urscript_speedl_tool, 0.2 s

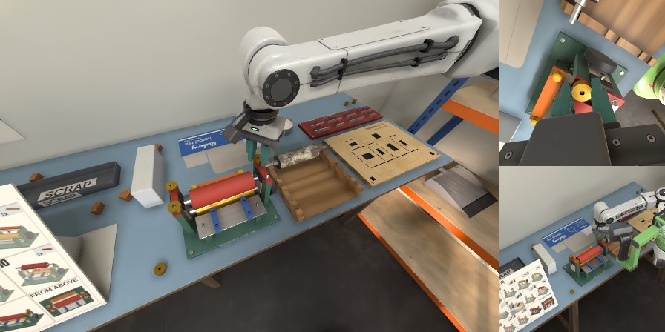R 23 317 297, 0 100 0, 89 0 -46, 26. Base. Head -25 50. Camera 478, 0 76 64, 100 0 0

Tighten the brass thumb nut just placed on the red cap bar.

speedl(in_tool([-0.001, -0.001, 0.001, 0.00, 0.00, 1.92]), a=5)
rq_move(144)
set_base([0.000, 0.000, 0.00])
set_head([0.00, 0.00])
